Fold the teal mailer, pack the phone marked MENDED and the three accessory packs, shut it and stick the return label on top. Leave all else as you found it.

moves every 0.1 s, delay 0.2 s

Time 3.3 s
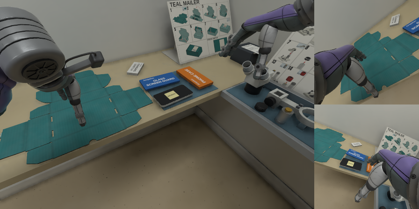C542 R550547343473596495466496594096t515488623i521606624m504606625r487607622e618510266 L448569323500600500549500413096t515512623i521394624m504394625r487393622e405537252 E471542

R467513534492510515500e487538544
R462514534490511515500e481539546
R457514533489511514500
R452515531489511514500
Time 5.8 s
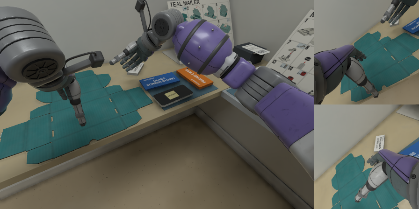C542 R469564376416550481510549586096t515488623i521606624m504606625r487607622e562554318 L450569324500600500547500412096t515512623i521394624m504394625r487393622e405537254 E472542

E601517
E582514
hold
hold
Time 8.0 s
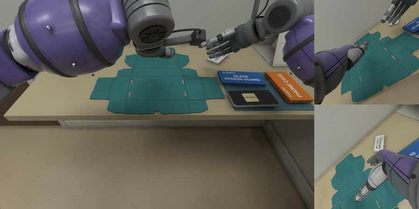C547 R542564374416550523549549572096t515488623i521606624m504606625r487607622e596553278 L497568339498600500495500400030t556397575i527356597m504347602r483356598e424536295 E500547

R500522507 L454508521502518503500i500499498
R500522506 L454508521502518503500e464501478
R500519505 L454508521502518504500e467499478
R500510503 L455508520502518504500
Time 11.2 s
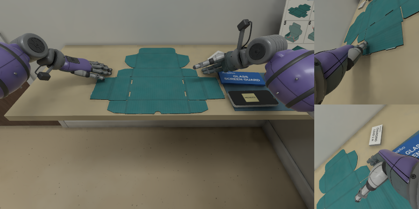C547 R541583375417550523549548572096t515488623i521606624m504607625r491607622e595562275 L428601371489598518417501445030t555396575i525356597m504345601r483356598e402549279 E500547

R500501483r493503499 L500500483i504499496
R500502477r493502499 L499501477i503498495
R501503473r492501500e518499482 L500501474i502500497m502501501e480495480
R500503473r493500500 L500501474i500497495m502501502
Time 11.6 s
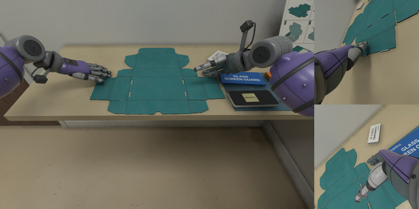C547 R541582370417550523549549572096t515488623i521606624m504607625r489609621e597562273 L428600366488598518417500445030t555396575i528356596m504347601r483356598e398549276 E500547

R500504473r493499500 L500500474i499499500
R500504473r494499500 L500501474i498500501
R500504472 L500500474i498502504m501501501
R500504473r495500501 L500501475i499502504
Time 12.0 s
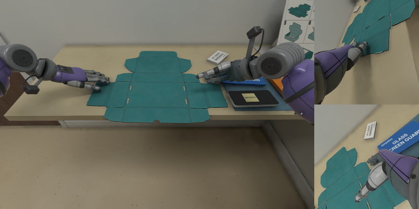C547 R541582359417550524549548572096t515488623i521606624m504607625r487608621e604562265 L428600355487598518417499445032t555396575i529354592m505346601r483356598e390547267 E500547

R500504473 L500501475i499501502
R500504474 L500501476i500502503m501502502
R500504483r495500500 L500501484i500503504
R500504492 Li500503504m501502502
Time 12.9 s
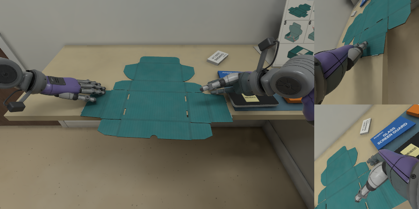C547 R541582345417550523549548572096t515488623i521606624m504607625r487606622e612560255 L428600342488598518416500445030t555396575i527355596m504347602r483356598e382545256 E500547

R496504492 L496502493i500504503
R498503496
Li500501502
Rr496501500
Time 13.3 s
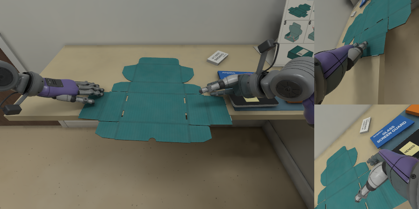C547 R540582343417550523549548572096t515488623i521606624m504607625r487607621e612560254 L427600339488598518417500445029t555396575i527356596m504347602r483356598e381545254 E500547

L499502500i500502503
L500504498i500504504
L500506495i500504505
L500506490
Rr496501501 L499505487m502501501
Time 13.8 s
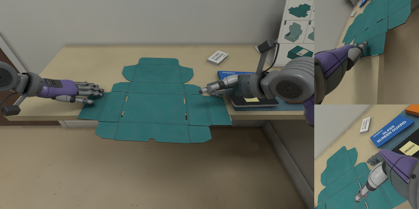C547 R540582343417550523549548572096t515488623i521606624m504607625r487607621e612560254 L427600339488598518417500445030t555396575i526356595m504347602r483356598e381544253 E500547

L499504490i501505506
Rr497501500 Lm503501502
Li502505506
hold
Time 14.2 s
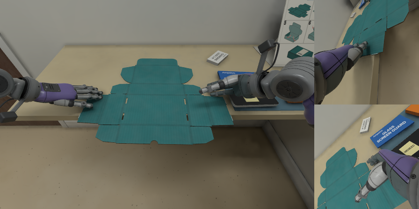C547 R540582343417550523549548572096t515488623i521606624m504607625r487607622e612560254 L427600335489598518417501445031t555396575i526355595m503346601r483356598e379544250 E500547

R499502501 L500503499i502506506m503501501
R498496507 L500495499i502505506m503500500
R497490514499501502500 L501486499i502506506
R501490521501498504500r499501500 L505481497497502499500i502506506m502501501
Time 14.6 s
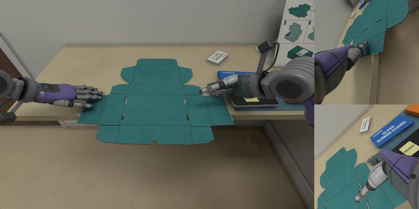C547 R540582343417550523549549572096t515488623i521606624m504607625r487607622e612560254 L427600335489598518417501444031t555396575i526355595m504346602r483356598e379543250 E500547

R506495524503494507500r502500500e495499509 L513481491496503496500i500501500m499501501
R511500528505491509500r503499500 L523484483496504494500i499496496m498500500
R513502531506490511500 L532486477496504494500
R513503532506489512500 L537494472496504494500i499497497e498496497
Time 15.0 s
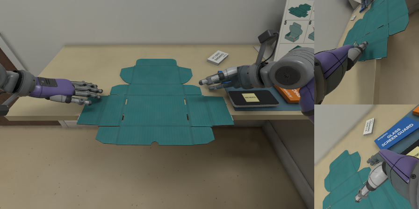C547 R541579352412544519542551575096t515488623i521606624m504607625r486608622e609561259 L431593332492599514415501447027t555396575i528361601m506347603r483356598e379541249 E500547

R513502532506489511500 L540500469497504495500
R512503531506490510500 L541503468497505496500
R511503528506491509500 L541503468497505496500
R507503518504494506500 L541503467498505496500
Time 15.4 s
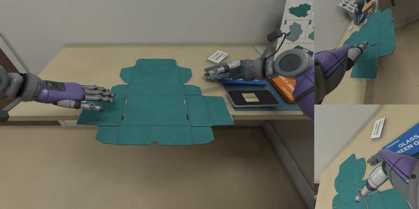C547 R546579364404528508521549584096t515488623i521606624m504607625r487607622e600565267 L447591320500599510413505452030t555396574i527357597m505346602r483356598e378541248 E500547

R503501507502498502500 L540503468498504496500
L540503468497504496500
L538504470497504497500
R500501500 L532506475498503497500
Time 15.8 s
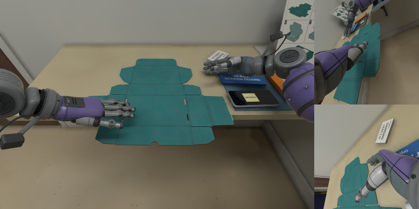C547 R548580370402520501511546588096t515488623i521606624m504607625r487607622e595566272 L462592308505600508410508457030t555396574i527357597m505346602r483356598e379543249 E500547

L525508482499502498500
L516515489e505508507
L509521494500501499500
L504519498
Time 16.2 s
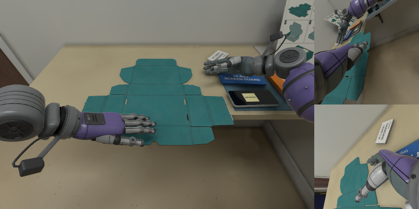C547 R548580370402521502512546588096t515488623i521606624m504607625r487607622e595566272 L476595297509600504409510461030t555396574i527357597m505346602r483356598e383548255 E500547

L501515500
L500512501
L500512501m500499499
L500512501
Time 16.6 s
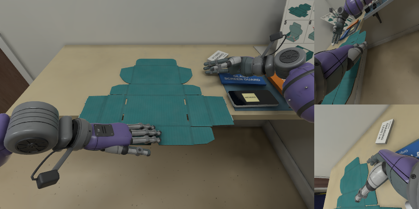C547 R548580370402521502512546588096t515488623i521606624m504607625r487607622e595566272 L478602296510599504408511461030t555396574i527357597m505346601r483356598e383551255 E500547

R498500500500500501500 L500511501m499499499
R488501500501499502500 L500507501
R476502500501497504500 Lr499500500
R468502500502496505500
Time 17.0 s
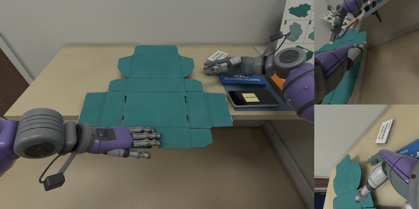C547 R548580370402521502512546588096t515488623i521606624m504607625r487607622e595566272 L478606296510599504409511461031t555396574i527357597m504345600r483355597e384552254 E500547

R465502500502496505500
R466502500502497505500
R470502500501497505500 L500498500
R482502500 L500488499499499501500
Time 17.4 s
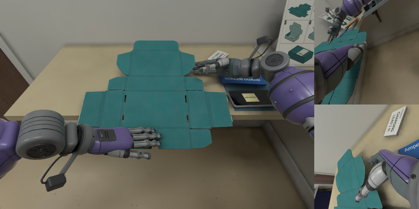C547 R536580370401515498505545589096t515488623i521606624m504607625r487607622e590569274 L478607296510599505408511461031t555396574i527357597m504345600r483355597e384553254 E500547

R493501500 L501478499499498501500
L503475500500497500500
L504479503501495499500
L510486508501491499500m501500500
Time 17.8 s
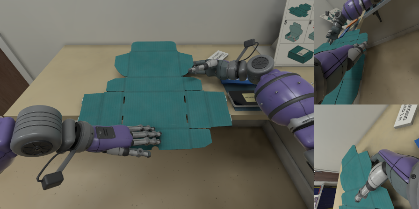C547 R528581370401510495500544590096t515488623i521606624m504607625r487607622e586572275 L478601296509599504409510459031t555396574i527357597m504345600r482355597e384551255 E500547

L516492514501486499500
L520496518501483498500
L522497520502481498500
L522497520502481498500
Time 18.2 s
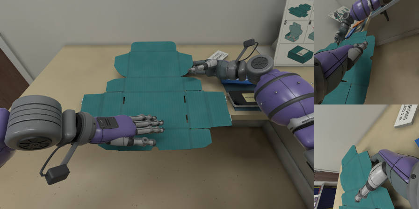C547 R528581370401510495500544590096t515488623i521606624m504607625r487607622e586572275 L482596299510599506415511449031t556396574i527357597m505345600r482355597e386552259 E500547

L522497519502481498500e527519523
L521498518502482498500e527517521
L518501516502485498500
L512511510502491499500
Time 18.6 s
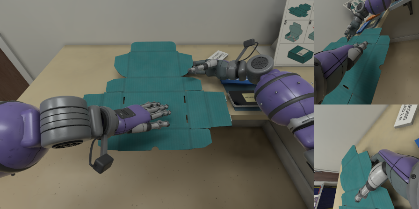C547 R528581370401510495500544590096t515488623i521606624m504607625r487607622e586572275 L492595309510599511434515426031t556396574i527357597m505345600r482355597e399562270 E500547

L506520505501496500500
L502524501
L500524500
L500524500m500501501
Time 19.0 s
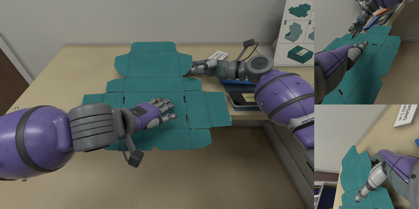C547 R528581370401510495500544590096t515488623i521606624m504607625r487607622e586572275 L496600312510599514444517419031t556396574i527357597m505345600r482355597e404568270 E500547

L500524500m500502502r501501502
L499519499
L499515499m500505506
Li500503504m500507509
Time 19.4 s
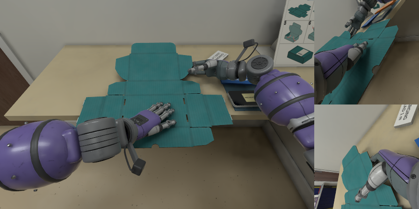C547 R528581370401510495500544590096t515488623i520606624m504607625r487607622e586572276 L497606313512598517444521420034t556396574i527354594m504341595r481352593e404571268 E500547

Li500504505m500509511r502505507
R499500500i501499500 Lm500510513r502506507
R491499494500498498500i502499500 Li500505506m501511514r502507508
R483499487500496495500 Li501505506m501512514
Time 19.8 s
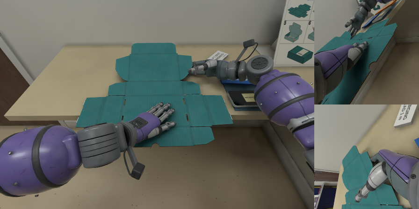C547 R528581370401510495500544590096t515488623i520606624m504607625r487607622e586572276 L497607313513597519444523420035t556396574i527352591m504340594r481350592e403572266 E500547

R480499481501495494500e509498496 Li501505507m501510512r502508509
R483500479502494494500 Li500505506m501511512
R491500475505493494500i501496502 Li500507508m500512513r503507508
R498501472508492494500i500495502 Li500506507m500513514r503508508
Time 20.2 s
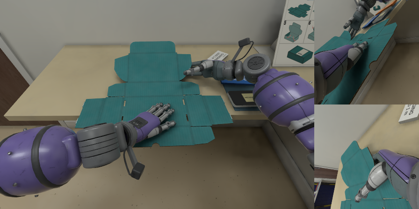C547 R523581365402515492499544590096t515488623i522608623m504607625r487607622e588572274 L497607313513597520444524420033t556396574i527354593m504342596r482353594e403572266 E500547

R502502470511492496500 Li500507508r503508509
R503503470513492499500i499495502 Li500508509m501513514
R504504471515491501500 Lm501514514r503508509
R505504472516491502500i500495501 Lm500515515
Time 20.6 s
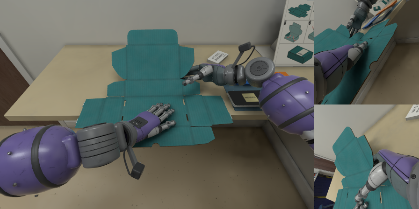C547 R522581352404525484492533594096t515488623i522607624m504607625r487607622e595574266 L497607314514597520444524421032t556396574i527355595m504343598r482354595e403572266 E500547

R504503471516492504500i500494502 Li499508508r503508509
R501500471515493505500i500494501
R496495474509496506500i499494502e505509479 Lm500515515r502508509
R492491478503498506500i499492502 Li499507508
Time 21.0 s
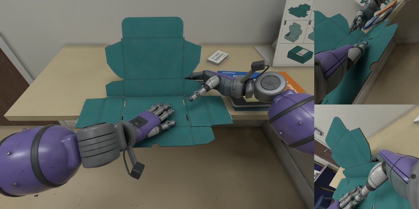C547 R523582342406526479482513598096t515488623i522607624m504607625r487607621e597578258 L497606314514597521444525421031t556396574i527356596m504345599r482355597e403572266 E500547

R494489482498499505500i500492502 Lm500516515r503508508
R497492485495500503500i500492502 Lm500516515r503507507
R499499486498500501500i500492502r501497501 Lm500516515
R500506486502499501500i500493502m500498500r501495502 Li499506506m500516515
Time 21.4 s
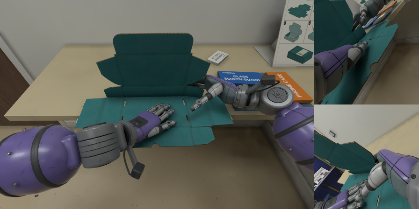C547 R522578333405520478479505598096t515488623i521602625m504608625r487610620e600580250 L497606314514597521444525421030t556396574i527357598m505346601r482356598e403572266 E500547

R501510487505498501500i500493502r501493503
R500511488506498501500r500491503 Li499506506
R500513489506498500500i500494501m500497501r500489503 Lm500516516
R500512491505498500500i500502500m500499501r500489503 Lm499516516r502506506
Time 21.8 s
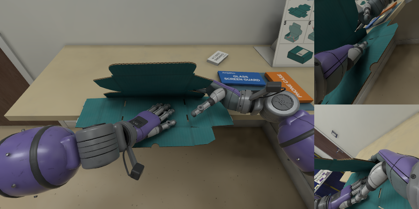C547 R522579328404520479478502598096t515488623i521597626m504608625r488614619e601581247 L497606314515596522444526421030t556396574i527357597m505346601r482356598e403572266 E500547

R500509495i500511498r500491502 Li498505505r502506505
R500505499499499500500i500512497m500501500r499489503 Lm499515514r502505505
R499496507492501500500 Lm499517515
R498487516487502500500r498488504 Li498504504
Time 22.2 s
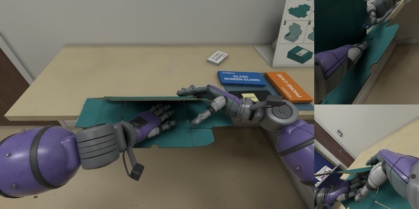C547 R522582325405522479477493597096t515488623i521598627m504606626r489610620e599584243 L497606313515597521444526421029t556396574i527358598m505346602r483356599e403572266 E500547

R498485525487502500500r498489503 Lm499516514
R501489531491501500500 Lm499516515
R507495533496500500500r499496501 Lr501504504
R515500531499498500500r499500500 Li498504504
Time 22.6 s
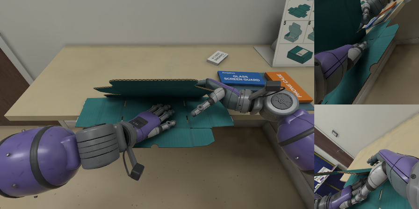C547 R521577332405520477478506597096t515488623i521605624m504606626r487601623e599580252 L497606314514597521444526421029t556396574i527358598m505346601r483356598e403572266 E500547

R522501525r500502499 Lm498517515
R529500519500500499500r500505499
R539497513501501498500r501506498 Li498504505
R547495509500502497500r501505499e515484500 Lm499517516
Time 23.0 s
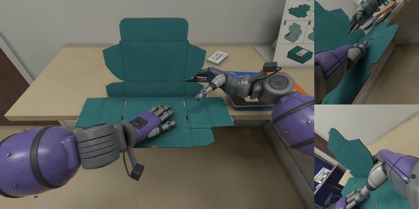C547 R526577342405519475476508597096t515488623i521605624m504606626r487600623e596579259 L497606313514597521444526421030t556396574i527357597m505346601r482356598e403572266 E500547

R548495507500502496500
R542496506500502497500 Li498503504
R525498505 Lm499518516
R509500503 Li498503503
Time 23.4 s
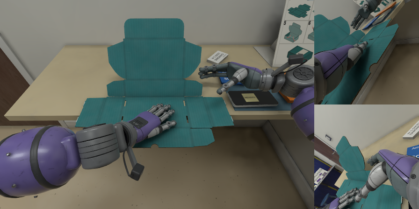C547 R546575346405523477478508597096t515488623i521605624m504606626r488606622e601572260 L497606313514597521444526421030t556396574i527357598m504346601r482356598e403572266 E500547

Li499503503r502504505
hold
Lm499518517r502503504
hold
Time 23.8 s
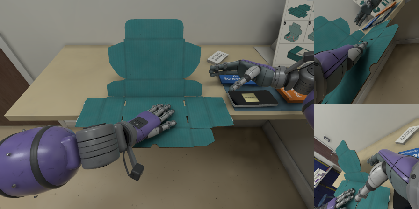C547 R551574347405524478479508597096t515488623i521605624m504606626r488606622e602572260 L497606313514597521444526421030t556396574i526357597m504346601r482356598e403572266 E500547

R500502502 Lm499519517
R499503502 Lr502503503
Li499503503r502504504
Lr502503503
Li499503503m499520517
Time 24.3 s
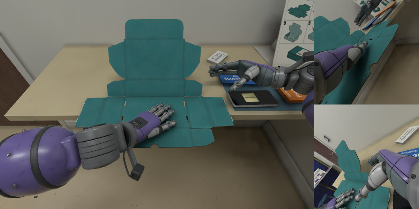C547 R550574347405524478479508597096t515488623i521605624m504606626r488606622e601572260 L497606313514597521444526421030t556396574i526357597m504346601r482355598e403572266 E500547

hold
R500506501499501501500
R499517499499501503500 Lm499520518
R494521498499501504500
R487516498499501503500 Li500503503
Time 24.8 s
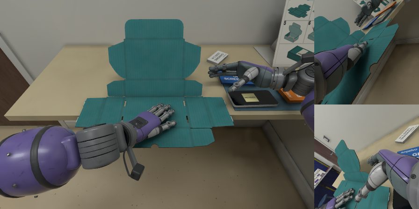C547 R550577347405522478480508598096t515488623i521605624m504606626r488606622e601573260 L497606313514597521444526421030t556396574i526357597m505346601r482355598e403572266 E500547

R478508499
R470504498 Lm498521518
R464502498
R464500498 Lm498521519
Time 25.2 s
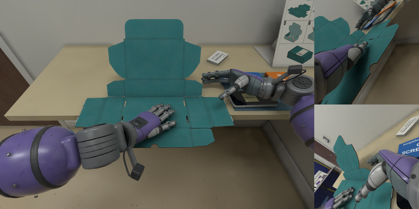C547 R542581345404519479480508598096t515488623i521605624m504606626r488606622e598577258 L497606313514597521444525421030t556396574i527357597m505346601r483355598e403572266 E500547

R464501498e495504502 Li499503504r502502503
R464501498
R470500498 Lm498522519
R480498497i501500500 Lr501504504
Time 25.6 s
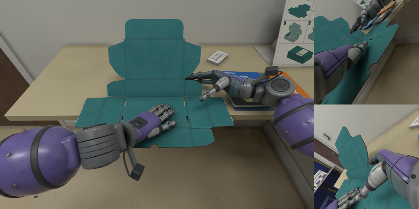C547 R527581344404519479480509598096t515488623i520606624m504606626r488606622e595580259 L497606313514597521444526421030t556396574i527356597m504346601r483355598e403572266 E500547

R489494492 Li499503503r501505505
R496490484 Lm498522519r501504504
R499489478 Lr501502501
R500493473
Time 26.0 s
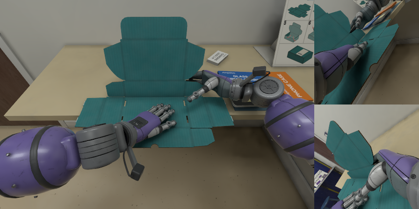C547 R521579340404519479480509598096t515488623i521605625m504606626r488606622e596580257 L497606313514597521444526421030t555396574i526357597m504346602r483356598e403572266 E500547

R501501473501499501500
R501508473504499501500i500502499r500501500 Lm499523519r501503503
R501512478506498501500i500502499r500498500
R501514484507498500500r499495501 Li500503503
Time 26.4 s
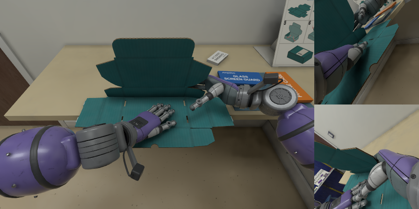C547 R521577331404519479480507598096t515488623i521604625m504607626r488610621e601579250 L497606313514597521444526421030t555396574i526357597m504346601r483356597e403572266 E500547

R501515488507498500500r498493502
R501515490507498500500r499494502 Lr501503503
R500513493505498500500r498493502
Rr497490503
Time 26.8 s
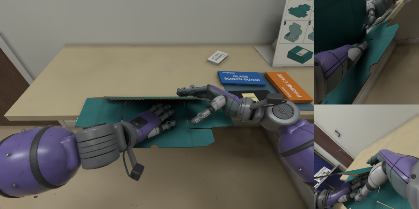C547 R522582324405522480478495597096t515488623i521602625m504607626r489612620e601583243 L497606313514597521444526421029t555396574i526357597m504347602r483356598e403572266 E500547

R499508497r497489504 Lr500502503
Rr496488504
Rr496486505 Lr500503504
R499502502493502501500r496485505 Lm498522519r500501502
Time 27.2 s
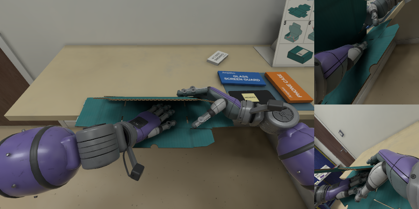C547 R522583324405524480477489597096t515488623i521602625m504607626r490613619e600585241 L497606313514597521444526422029t555396574i527357597m505347602r483356598e403572266 E500547

R498492509486504502500r495484505
R498486518483504502500r495484505e510482519 Lr499501501
R499485526486503501500 Lm498523519r499502502
R503490531492501500500
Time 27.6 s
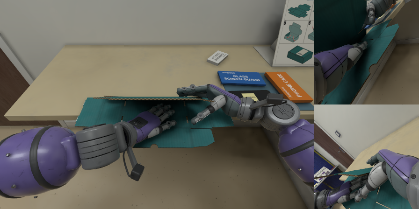C547 R521580326404521480479498598096t515488623i521602625m504607626r486606622e601583243 L497606313514597521444526421030t555396574i526357597m504346602r483355598e403572266 E500547

R510497532496499500500 Lr500501501
R519501530499498500500
R527500526r500502499 Li501503503
R535497520500500498500r502508498 L497514502
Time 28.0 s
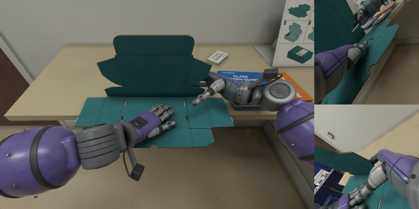C547 R524577337404519478479508598096t515488623i521602625m504607626r485596625e600579253 L497606313514597521444526421029t555396574i526357597m504346602r482355598e403572266 E500547

R544494516500502497500r503510497 L497514508i501503504
R550492514500502496500 L497514510e506494512
R545493511500502497500r501504499 Li500502503
R534494509 L497515503i499501502r499500500
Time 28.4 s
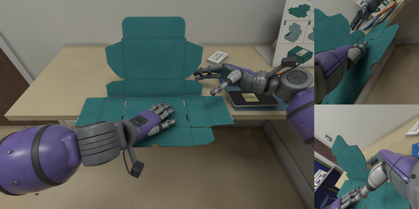C547 R540575345405521479480508598096t515488623i521602625m504607626r487604622e599576259 L497606315514597521443526422029t555396574i527358598m505347602r483356598e403572267 E500547

R517498505500501499500
Li499502503
Li499505505m496521518
Li499501500
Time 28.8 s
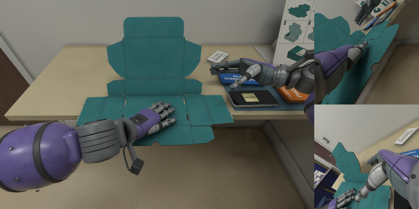C547 R551573347405524480482508598096t515488623i521602625m504607626r487607622e602572260 L497606316515596522443526422029t555396574i527357598m505347603r482356598e403571268 E500547

R500500501502497498500t500501500i500503499m500499500r500499500 L497510501r500500499
R500499500506493495500 L497502501i499500500
R500498499510489493500t500504501i500501500m500497500r500498500 L498494502
R501498498512487491500t500501501i500501500m500499500 L498488502i500499499m496519516
